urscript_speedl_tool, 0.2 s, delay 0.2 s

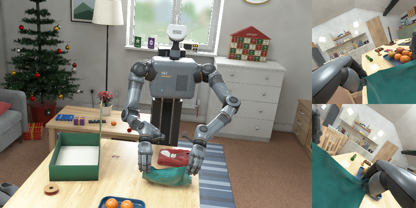R 18 798 1308, 6 90 -43, -8 -43 -90, 0, tips 14 46 121, 24 55 124, 6 58 125, -13 51 121. L 214 784 1297, -28 87 -40, 0 41 91, 0, tips 14 -47 120, 24 -54 124, 6 -55 124, -13 -49 121. Base. Camera 917, 2 34 94, 100 -7 0

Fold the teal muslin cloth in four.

speedl(in_tool([-0.001, -0.041, 0.019, -0.03, -0.03, -0.01]), a=5) # right
rq_move(255) # right
set_thumb([0.000, 0.000, 0.000]) # right
set_index([0.000, 0.000, 0.000]) # right
set_middle([0.000, 0.000, 0.000]) # right
set_ring([0.000, 0.000, 0.000]) # right
speedl(in_tool([-0.005, 0.040, 0.014, -0.01, -0.03, 0.01]), a=5) # left
rq_move(255) # left
set_thumb([0.000, 0.000, 0.000]) # left
set_index([0.000, 0.000, 0.000]) # left
set_middle([0.000, 0.000, 0.000]) # left
set_ring([0.000, 0.000, 0.000]) # left
set_base([0.000, 0.000, 0.00])
